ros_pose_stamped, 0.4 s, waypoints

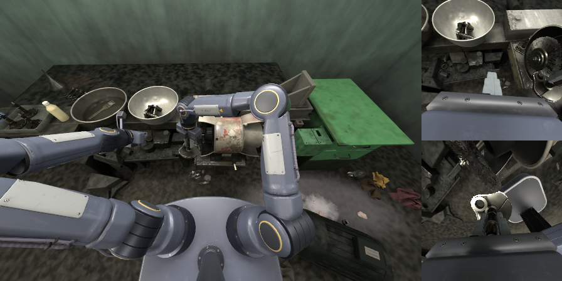R 434 112 238, -17 8 -98, -54 -84 2, 24. L 452 326 296, 66 -12 -74, -18 -98 1, 0. Base. Head 0 56. Camera 44 2 849, 56 0 -83, 0 -100 0
right_pose: {position: {x: 0.4336, y: 0.1121, z: 0.2379}, orientation: {x: -0.955, y: 0.282, z: 0.092, w: 0.016}}
right_gripper: {position: 0.0240}
left_pose: {position: {x: 0.4518, y: 0.3259, z: 0.2961}, orientation: {x: 0.929, y: -0.082, z: 0.358, w: 0.035}}
left_gripper: {position: 0.0000}
base: {forward: 0.0000, left: 0.0000, turn_left: 0.000}
head: {pan: 0.001, tilt: 0.977}

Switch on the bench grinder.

right_pose: {position: {x: 0.4354, y: 0.1110, z: 0.2421}, orientation: {x: -0.955, y: 0.282, z: 0.092, w: 0.016}}
right_gripper: {position: 0.0000}
left_pose: {position: {x: 0.4517, y: 0.3258, z: 0.2962}, orientation: {x: 0.929, y: -0.082, z: 0.358, w: 0.034}}
base: {forward: -0.0001, left: -0.0002, turn_left: 0.000}
